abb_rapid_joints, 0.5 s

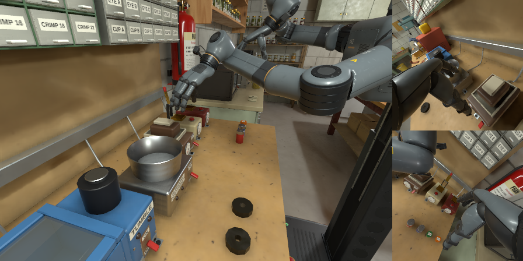R joints 81 52 -49 112 -115 99 -110, 487 -15 337, 0 0 -100, 100 0 0, 96, tips 17 -13 122, 29 106 124, 6 107 125, -18 107 121. L joints 53 48 -47 95 27 -107 117, 673 274 223, 25 -1 -97, -29 -95 -7, 92, tips 17 7 124, 29 -101 125, 6 -101 125, -17 -101 121. Torso joints 764. Camera 443 871 420, 27 -86 -43, -95 -31 1
T_ROB_R: MoveAbsJ [81.2,51.7,-49.0,112.4,-115.5,99.1,-109.9], vmax, fine, tool0;
T_ROB_R: g_MoveTo 96.0;
T_ROB_R: Set_thumb [16.8,-12.7,121.9];
T_ROB_R: Set_index [29.1,105.9,123.5];
T_ROB_R: Set_middle [5.6,107.0,124.6];
T_ROB_R: Set_ring [-18.0,106.8,121.1];
T_ROB_L: MoveAbsJ [53.1,47.6,-47.2,94.7,27.2,-107.1,116.5], vmax, fine, tool0;
T_ROB_L: g_MoveTo 91.9;
T_ROB_L: Set_thumb [17.1,7.4,123.6];
T_ROB_L: Set_index [28.5,-100.8,124.9];
T_ROB_L: Set_middle [5.6,-101.2,124.6];
T_ROB_L: Set_ring [-17.4,-101.0,121.0];
Set_torso [764.2];

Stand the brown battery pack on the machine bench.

T_ROB_R: MoveAbsJ [81.1,51.7,-49.1,112.5,-115.5,99.0,-109.8], vmax, fine, tool0;
T_ROB_L: MoveAbsJ [63.5,30.0,-53.9,61.0,25.3,-101.1,128.0], vmax, fine, tool0;
T_ROB_L: g_MoveTo 92.2;
T_ROB_L: Set_thumb [17.0,7.5,123.8];
T_ROB_L: Set_index [28.9,-100.7,124.9];
T_ROB_L: Set_middle [5.6,-100.7,124.6];
T_ROB_L: Set_ring [-17.9,-100.6,121.1];
Set_torso [765.4];
